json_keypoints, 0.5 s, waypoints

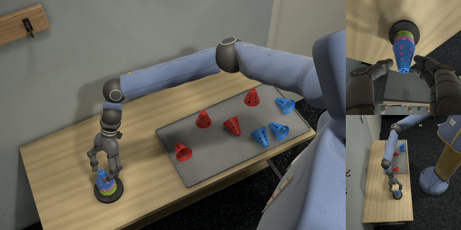R 830 62 148, 0 49 -87, -100 2 2, 50, tips 0 -37 177, 15 35 179, -15 35 178. Base. Camera 56 487 1570, 39 -45 -80, -82 -57 -8
{"arm": {"points": [830.8, 3.1, 252.0, 865.0, 61.6, 147.0, 795.4, 63.1, 148.2], "thumb": [0.0, -37.1, 177.0], "index": [15.2, 35.4, 178.5], "middle": [-15.2, 34.6, 178.0]}, "base": [0.0, 0.0, 0.000]}

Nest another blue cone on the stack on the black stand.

{"arm": {"points": [818.4, -23.1, 271.1, 855.5, 34.0, 165.4, 780.7, 36.9, 167.3], "thumb": [0.0, -39.7, 177.0], "index": [15.2, 38.0, 178.5], "middle": [-15.2, 37.1, 178.0]}}
